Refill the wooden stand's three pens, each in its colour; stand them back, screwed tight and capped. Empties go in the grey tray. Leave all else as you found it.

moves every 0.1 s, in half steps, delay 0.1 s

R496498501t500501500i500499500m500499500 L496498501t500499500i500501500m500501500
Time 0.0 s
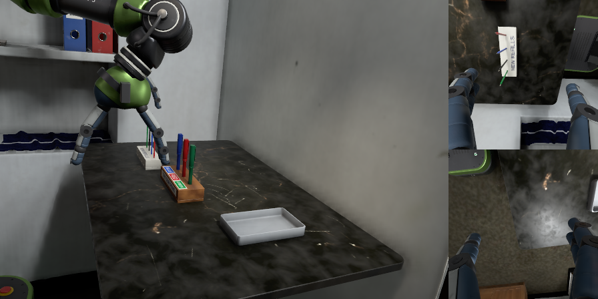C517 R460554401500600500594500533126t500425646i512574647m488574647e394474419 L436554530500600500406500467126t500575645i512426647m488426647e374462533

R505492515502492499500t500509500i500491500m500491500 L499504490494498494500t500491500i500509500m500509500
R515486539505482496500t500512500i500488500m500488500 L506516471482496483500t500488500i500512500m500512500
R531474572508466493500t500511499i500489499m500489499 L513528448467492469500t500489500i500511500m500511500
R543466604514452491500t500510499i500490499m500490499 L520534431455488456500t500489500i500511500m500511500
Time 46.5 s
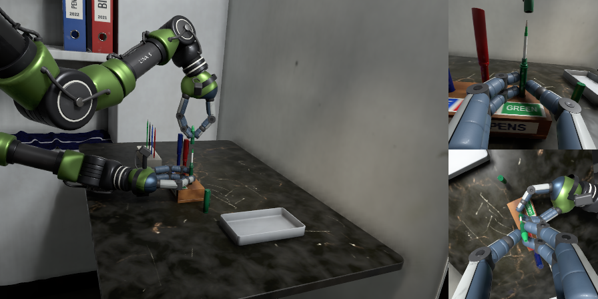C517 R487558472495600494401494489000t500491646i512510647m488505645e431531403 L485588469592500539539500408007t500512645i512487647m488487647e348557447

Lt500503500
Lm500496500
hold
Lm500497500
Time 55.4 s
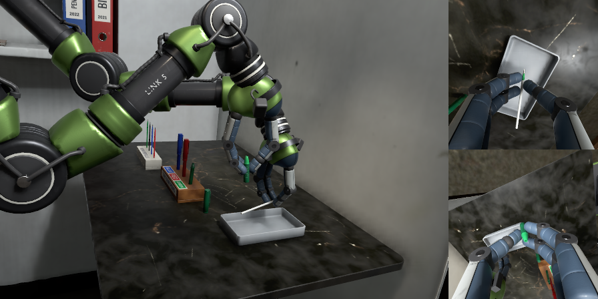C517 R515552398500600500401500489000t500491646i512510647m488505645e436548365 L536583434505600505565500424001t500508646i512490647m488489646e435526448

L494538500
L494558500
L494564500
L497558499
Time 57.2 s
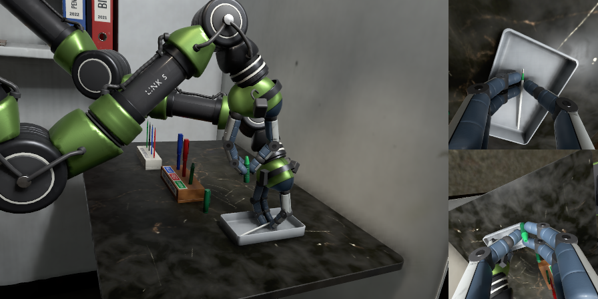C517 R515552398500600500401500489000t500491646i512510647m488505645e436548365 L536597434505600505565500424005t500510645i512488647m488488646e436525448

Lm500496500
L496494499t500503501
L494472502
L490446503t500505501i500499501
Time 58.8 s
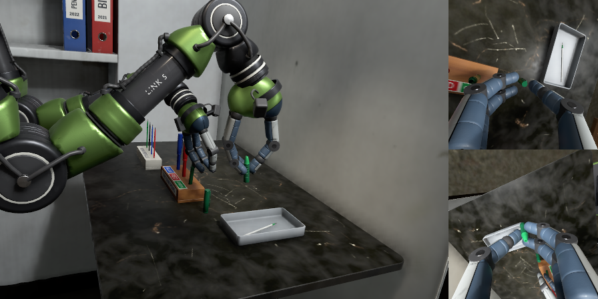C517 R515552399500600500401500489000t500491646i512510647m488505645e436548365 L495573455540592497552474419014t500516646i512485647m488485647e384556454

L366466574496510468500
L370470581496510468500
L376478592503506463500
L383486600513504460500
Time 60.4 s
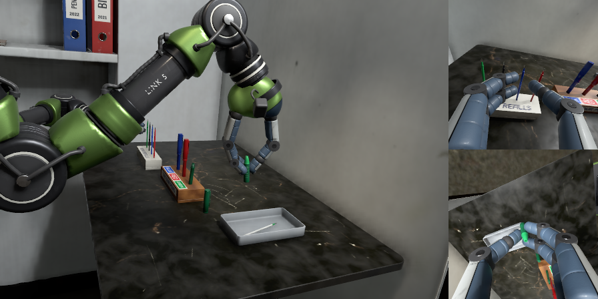C517 R515552399500600500401500489000t500491646i512510647m488505645e436548365 L441573526593519533535491407014t500516646i512485647m488485647e362558441

L471514566523492480500
hold
hold
L497498503
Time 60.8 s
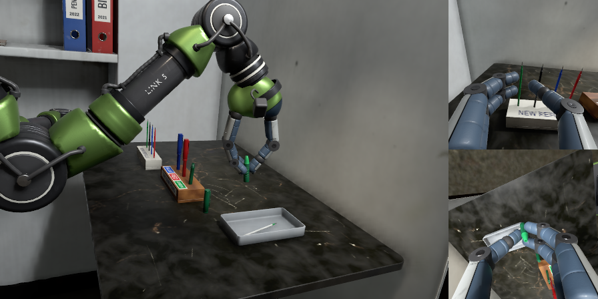C517 R515552399500600500401500489000t500491646i512510647m488505645e436548365 L435576539592501539539500408014t500516646i512485647m488485647e364558450

hold
hold
L517500507
L535500512
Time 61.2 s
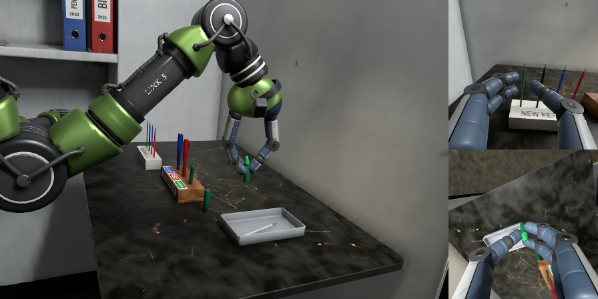C517 R515552399500600500401500489000t500491646i512510647m488505645e436548365 L435576540592500539539500408014t500516646i512485647m488485647e364558451

L545500517
L541498516
L526498511
L514498504
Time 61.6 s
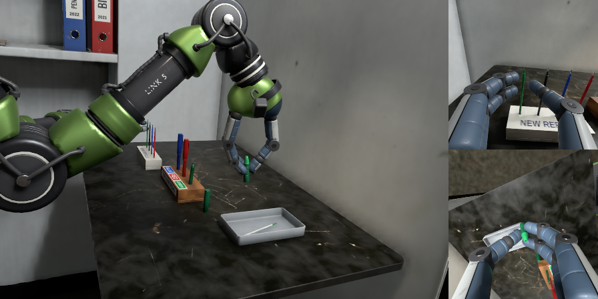C517 R515552399500600500401500489000t500491646i512510647m488505645e436548365 L441576542592500539539500408014t500516646i512485647m488485647e365558454

hold
hold
hold
Lt500494500i500506500m500506500
hold
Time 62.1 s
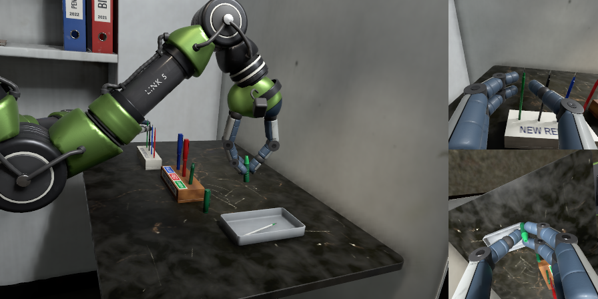C517 R515552399500600500401500489000t500491646i512510647m488505645e436548365 L443576543592500539539500408014t500516646i512485647m488485647e365558455

Lt500497499i500502499m500502499
Lt500497499i500503499m500502499
Lt500499500i500501500m500501500
hold
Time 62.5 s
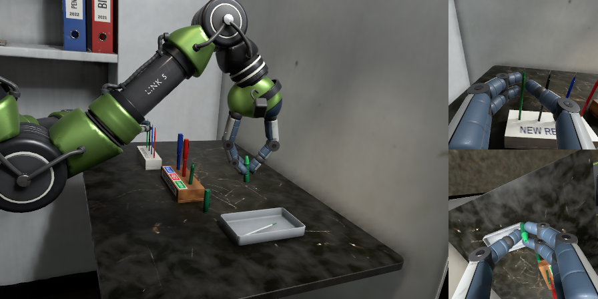C517 R515552399500600500401500489000t500491646i512510647m488505645e436548365 L443576543592500539539500408005t500511645i512489646m488489646e365558455

Lt500495500i500505500m500504500
Lm500505500
Lt500499500i500501500m500502500
Lt500498499i500502499m500501499
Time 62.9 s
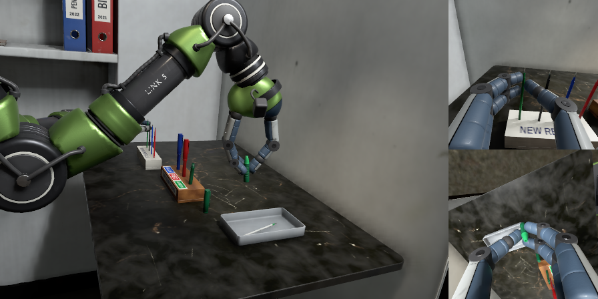C517 R515552399500600500401500489000t500491646i512510647m488505645e436548365 L443576543592500539539500408001t500509646i512491647m488491647e365558455

hold
Lt500497498
hold
hold
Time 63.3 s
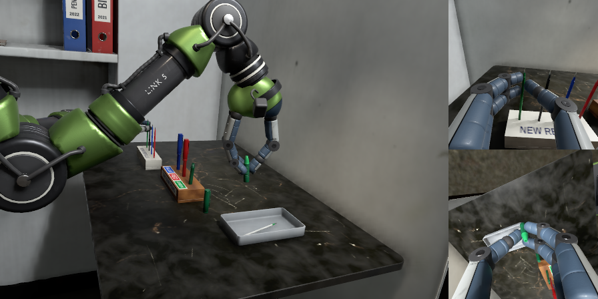C517 R515552399500600500401500489000t500491646i512510647m488505645e436548365 L443576543592500539539500408001t500509646i512491647m488491647e365558455

hold
L497492499t500497499m500502499
L497486499t500496499i500503499m500503499
L497478499i500503498
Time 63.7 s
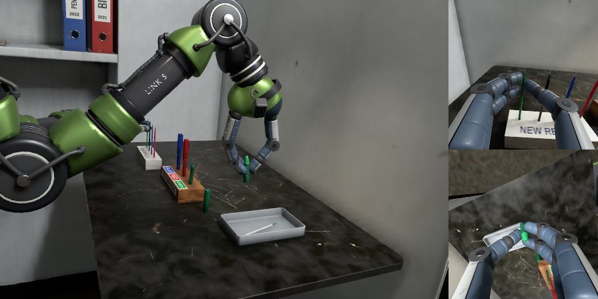C517 R515552399500600500401500489000t500491646i512510647m488505645e436548365 L443576543592500539539500408001t500509646i512491647m488491646e365558455

L499476498
L499480498t500496498
hold
hold
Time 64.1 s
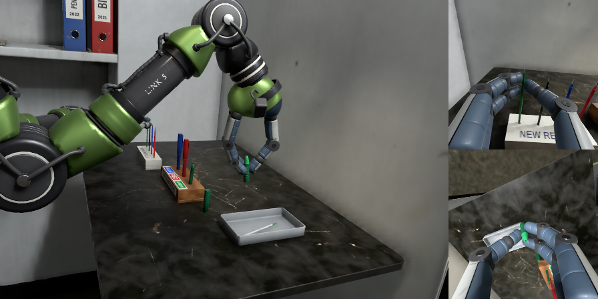C517 R515552399500600500401500489000t500491646i512510647m488505645e436548365 L443573543592500539539500408000t500509646i512491646m488491647e365558454

L497496499499500498500
hold
hold
L499470496500500500500
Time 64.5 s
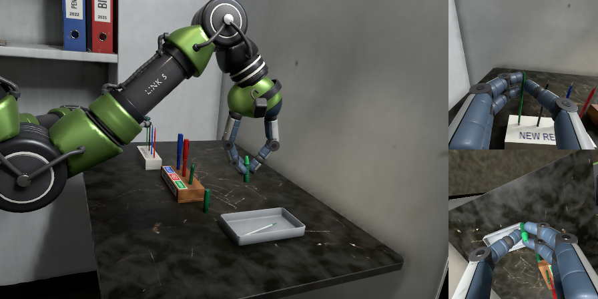C517 R515552399500600500401500489000t500491646i512510647m488505645e436548365 L443573543592500539539500408000t500508645i512491646m488491647e365558454

L497440490497500505500
L495406470491500524500
L491384444483498545500
L492372421476496562500
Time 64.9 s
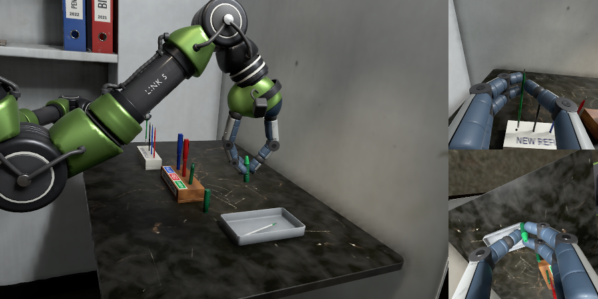C517 R515552399500600500401500489000t500491646i512510647m488505645e436548365 L442564541592507539539500408000t500508645i512491646m488491647e365558452

L498372406472494570500
L517388396472492565500
L540410389476494556500
L566442385
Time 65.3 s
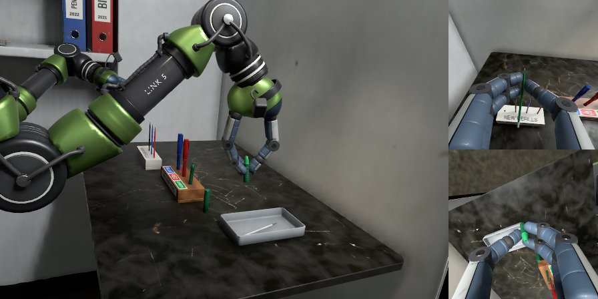C517 R515552399500600500401500489000t500491646i512510647m488505645e436548365 L443546527582544538541502409000t500508645i512491646m488491647e364558448

L587468382
L600492386496502501500
L607506388499504496500
L611516394500504494500
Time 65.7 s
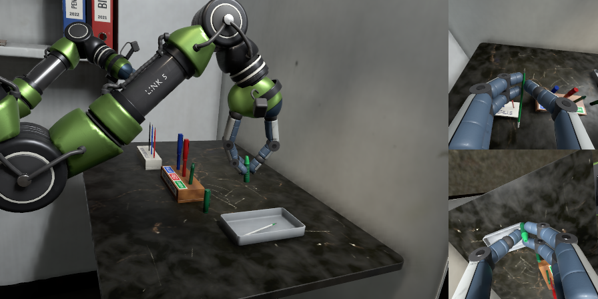C517 R515552399500600500401500489000t500491646i512510647m488505645e436548365 L456542509576554537542502409000t500508645i512491646m488491647e363558448

L612522395499504492500
L614524397499504492500
L614524397501504491500
L616524396501504491500
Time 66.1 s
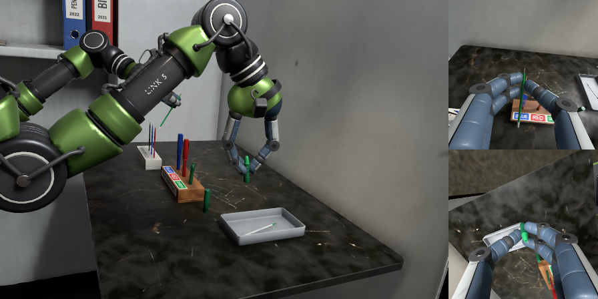C517 R515552399500600500401500489000t500491646i512510647m488505645e436548365 L473545493578552536541501409000t500508645i512491646m488491647e360558447

L613526399
L604528412500504494500
L592532431
L573538460
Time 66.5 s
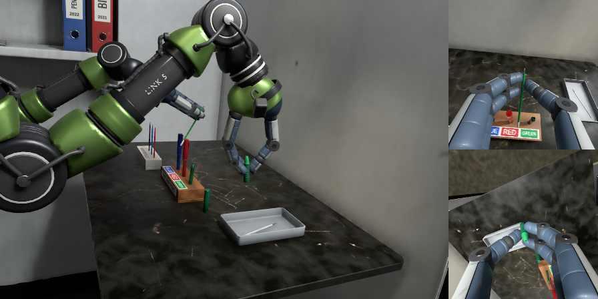C517 R515552399500600500401500489000t500491646i512510647m488505645e436548365 L490548478580549535540500408000t500508645i512491646m488491647e364558450

L556542484t500497499m500504498
L535532499
hold
hold
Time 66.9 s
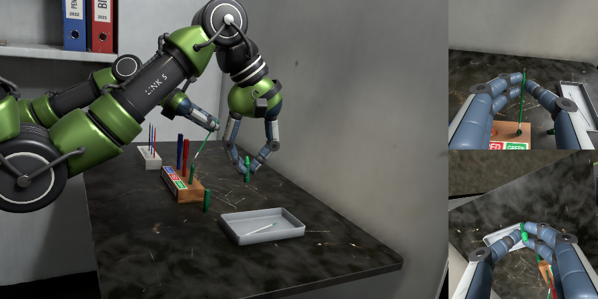C517 R515552399500600500401500489000t500491646i512510647m488505645e436548365 L499554474580549534539500408000t500509645i512491646m488492646e369558451

L500502500499500498500
hold
hold
hold
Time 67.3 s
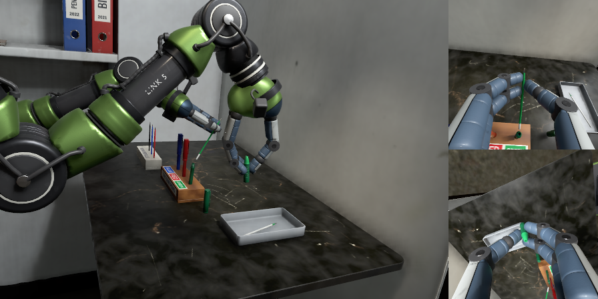C517 R515552399500600500401500489000t500491646i512510647m488505645e436548365 L499555474581548534539499408000t500509645i512491646m488492646e369558451

L495488491506504505500
L495480485509506510500
L503488489509506510500
L513506496
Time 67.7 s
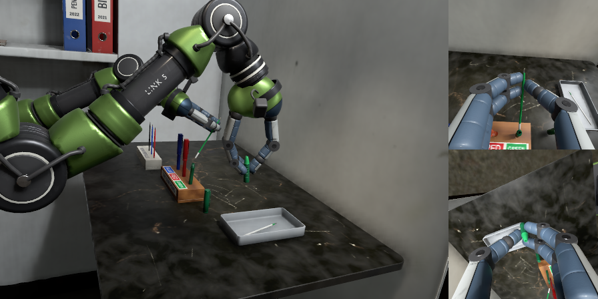C517 R515552399500600500401500489000t500491646i512510647m488505645e436548365 L499553473580549534537503407000t500509645i512491646m488492646e370558452

L515516501
hold
hold
hold
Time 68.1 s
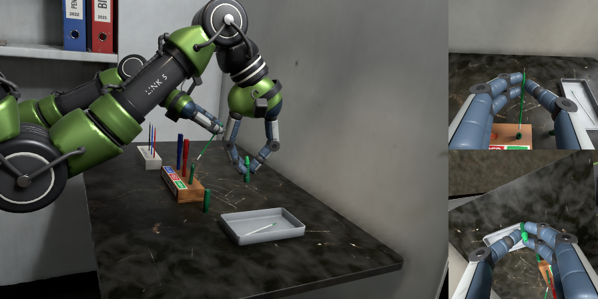C517 R515552399500600500401500489000t500491646i512510647m488505645e436548365 L501555473579550534536505407000t500509645i512491646m488492646e372558452

hold
L488500495501502497500
L481502491
L478504490503502495500
L481506491
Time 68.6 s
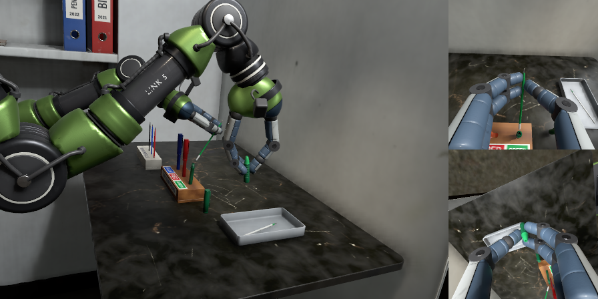C517 R515552399500600500401500489000t500491646i512510647m488505645e436548365 L500555473580550534536505407000t500509645i512491646m488492646e371558452

L487508493
L492508496
L497508497
L499508498
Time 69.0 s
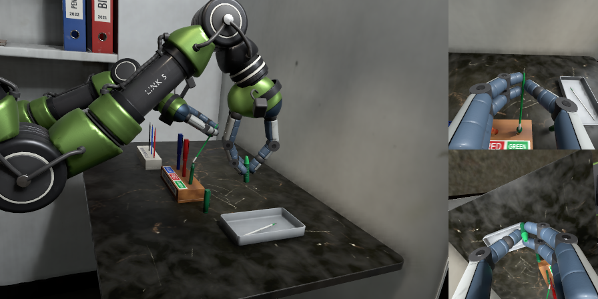C517 R515552399500600500401500489000t500491646i512510647m488505645e436548365 L498557472581548534536505407000t500509645i512491646m488492646e368558451

L503506501
L505504503
L498498501502500493500
L491496497506500486500m500502500
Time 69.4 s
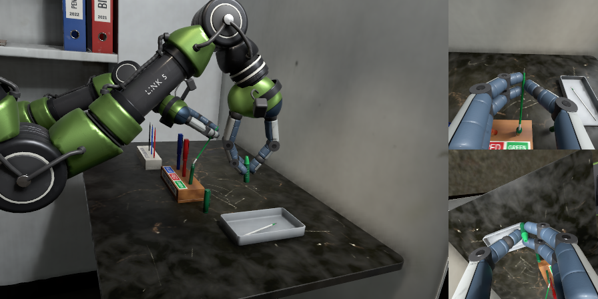C517 R515552399500600500401500489000t500491646i512510647m488505645e436548365 L499558472581548534536506407000t500509645i512491646m488492646e367558451

L483494493509500481500
L478492490512500477500
L478494490511500476500
L478496490511500476500
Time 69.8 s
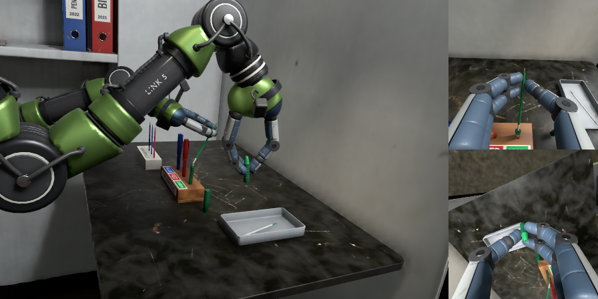C517 R515552399500600500401500489000t500491646i512510647m488505645e436548365 L497557471585538536536506407000t500509645i512491646m488491647e363558450

L478498490511500476500
L476498491511500476500
L476498491511500476500
L476498491511500474500
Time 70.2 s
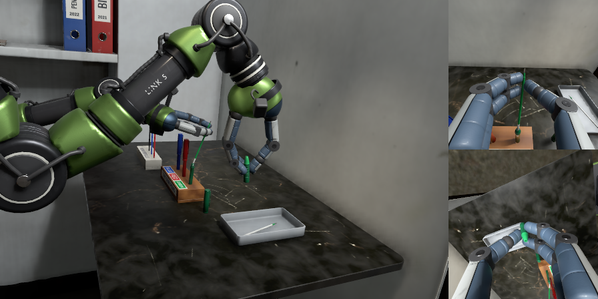C517 R515552399500600500401500489000t500491646i512510647m488505645e436548365 L493556470589525537537506407000t500509645i512491646m488491647e355558448

L476500489511500476500
L476500489511500476500
L476502489511500476500
L478504490511500476500m500504498
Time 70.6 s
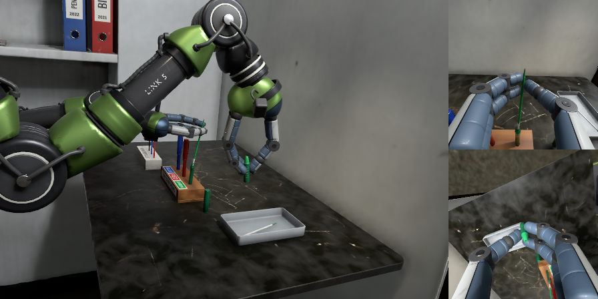C517 R515552399500600500401500489000t500491646i512510647m488505645e436548365 L490556468592511538538506408000t500509645i512491646m488491647e348557447

L483508493
L489510497
L494508500503500495500
hold
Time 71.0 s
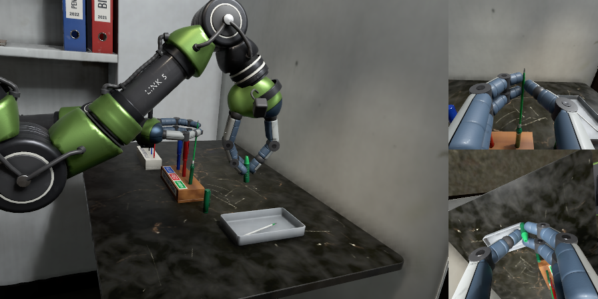C517 R515552399500600500401500489000t500491646i512510647m488505645e436548365 L488557468592501538538507408000t500509645i512491646m488492646e345556447

hold
hold
hold
L496518499
L496538499499500498500
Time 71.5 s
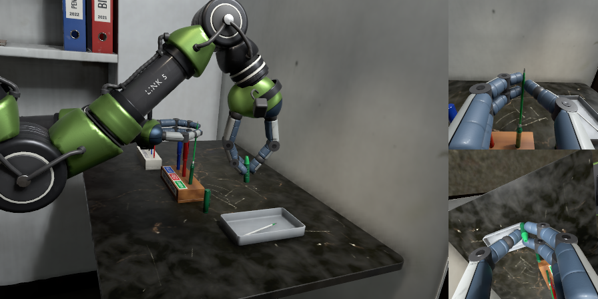C517 R515552399500600500401500489000t500491646i512510647m488505645e436548365 L488557468592500538538507408000t500509645i512491646m488492646e344556446

L492560501
L492570502499500496500
L492570502
L492562502501498496500
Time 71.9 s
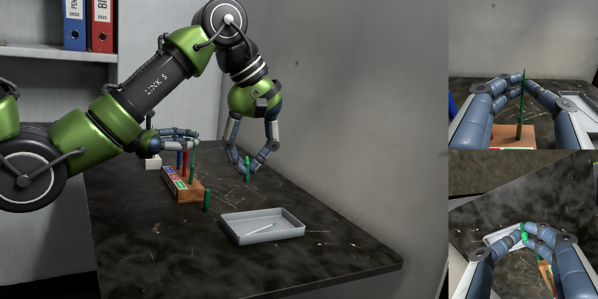C517 R515552399500600500401500489000t500491646i512510647m488505645e436548365 L487565468592500538538506408000t500509645i512491646m488492646e344556446

L494550502
L496538499
L497524499500500500500
hold
